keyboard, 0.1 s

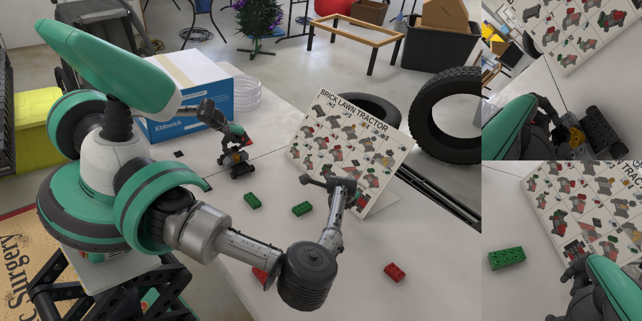R 300 814 786, 2 100 -2, 43 1 91, 35, tips 15 13 124, 15 81 126, 6 43 74, -10 40 66, -22 39 60. L -9 810 1093, 0 100 0, -85 0 -53, 16, tips 17 -25 107, 17 -67 108, 6 -45 62, -10 -42 56, -22 -42 51. Base. Camera 1629, 1 62 79, 100 -1 0

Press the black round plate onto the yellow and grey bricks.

R> d18 f2 s20 e4 L> f1 x15
